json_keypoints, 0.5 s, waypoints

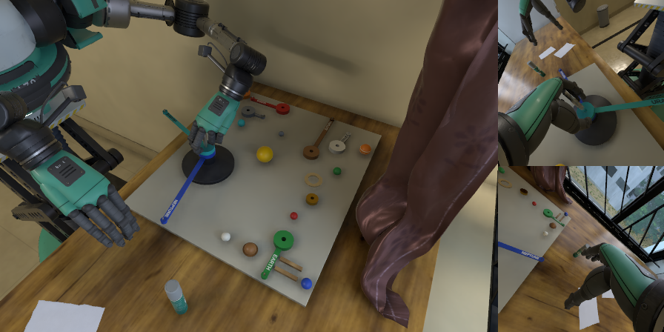R 462 -119 172, 0 0 -100, 100 0 0, 96, tips 15 -12 123, 21 106 124, 4 106 125, -13 107 122, -28 104 102. L 448 182 99, -24 1 -97, 3 100 0, 41, tips 15 -18 124, 24 -73 125, 6 -75 125, -10 -43 56, -22 -41 51. Base. Camera 835 -269 641, -34 58 -74, 86 50 0
{"right": {"points": [462.2, -119.3, 291.7, 403.9, -118.9, 171.8, 519.9, -118.9, 171.5], "thumb": [14.9, -12.0, 123.1], "index": [21.1, 105.6, 124.2], "middle": [3.9, 106.3, 125.3], "ring": [-12.6, 106.7, 121.6], "little": [-28.1, 104.4, 102.2]}, "left": {"points": [476.9, 181.0, 215.4, 448.6, 212.2, 99.0, 446.9, 151.5, 99.0], "thumb": [15.1, -18.4, 124.4], "index": [24.2, -73.1, 125.4], "middle": [6.0, -75.1, 124.9], "ring": [-10.1, -42.7, 55.7], "little": [-21.8, -41.5, 50.8]}, "base": [0.0, 0.0, 0.000]}

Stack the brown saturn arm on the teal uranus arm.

{"right": {"points": [462.0, -119.4, 291.8, 403.7, -118.9, 171.9, 519.7, -119.0, 171.6]}, "left": {"points": [487.8, 191.1, 309.6, 456.7, 226.2, 193.2, 461.4, 152.8, 193.1], "thumb": [15.1, -12.4, 124.4], "index": [24.2, -81.1, 125.4], "middle": [6.0, -80.8, 124.9], "ring": [-10.0, -41.3, 60.6], "little": [-21.7, -39.2, 55.6]}, "base": [-0.2, 0.0, 0.000]}
